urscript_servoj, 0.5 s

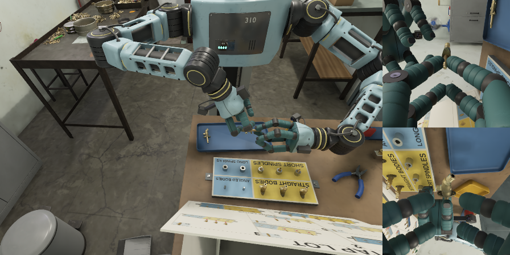R joints 95 37 -89 109 -74 58 69, 435 28 134, 2 58 -81, -100 2 -1, 22, tips 19 -19 109, 19 20 109, -19 19 109, -19 -19 109. L joints 50 57 -69 98 -14 52 76, 454 64 110, -1 -100 1, -1 -1 -100, 0, tips 19 7 131, 19 -9 132, -19 -6 130, -19 6 130. Torso joints 634. Base. Camera 845 -66 567, -67 -11 -74, -10 99 -6
servoj([1.6503, 0.6506, -1.5587, 1.8944, -1.2917, 1.0163, 1.2041]) # right
rq_move(204) # right
set_thumb([0.019, -0.019, 0.109]) # right
set_index([0.019, 0.020, 0.109]) # right
set_middle([-0.019, 0.019, 0.109]) # right
set_ring([-0.019, -0.019, 0.109]) # right
servoj([0.8647, 0.9902, -1.2081, 1.7064, -0.2498, 0.9153, 1.3343]) # left
rq_move(254) # left
set_thumb([0.019, 0.007, 0.131]) # left
set_index([0.019, -0.009, 0.132]) # left
set_middle([-0.019, -0.006, 0.130]) # left
set_ring([-0.019, 0.006, 0.130]) # left
set_torso([0.634])
set_base([0.000, 0.000, 0.0000])

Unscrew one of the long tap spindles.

servoj([1.6762, 0.6952, -1.5233, 1.9062, -1.2422, 1.0667, 1.1809]) # right
rq_move(255) # left
set_thumb([0.019, -0.004, 0.126]) # left
set_index([0.019, 0.008, 0.124]) # left
set_middle([-0.019, 0.006, 0.124]) # left
set_ring([-0.019, -0.006, 0.124]) # left
set_base([0.000, 0.000, -0.0002])
